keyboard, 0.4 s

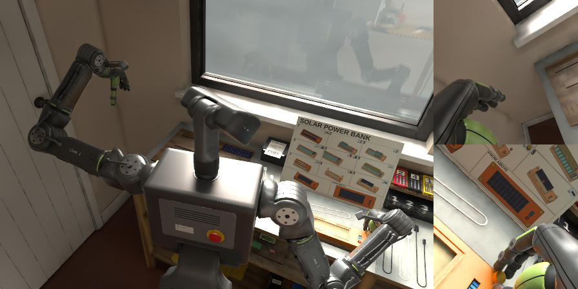R 583 959 720, 0 100 2, 27 -2 96, 11, tips 15 33 124, 24 60 126, 6 59 125, -10 40 66, -21 39 60. L -354 611 1073, 0 100 0, -24 0 -97, 96, tips 15 12 123, 21 -106 124, 4 -106 125, -13 -107 122, -28 -104 102. Base. Camera 1006, 2 62 79, 100 -3 0

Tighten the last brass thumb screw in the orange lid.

R> e15 x11 thumb 1 8 -3 index -1 -5 -2 middle 0 -4 -2 little 0 0 -1
